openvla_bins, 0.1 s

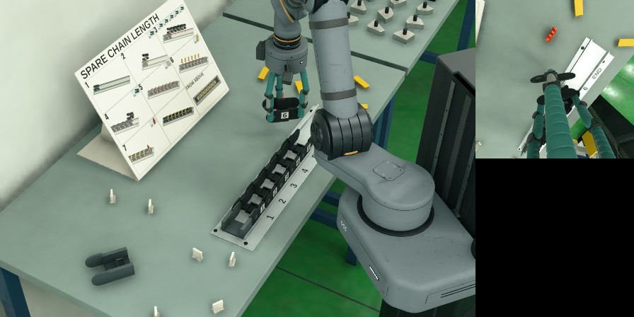R 115 -124 1918, 0 74 67, 75 -44 49, 75. Base. Camera 1272, 0 -74 -67

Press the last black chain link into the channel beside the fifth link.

128 128 128 128 128 128 132 132 131 123
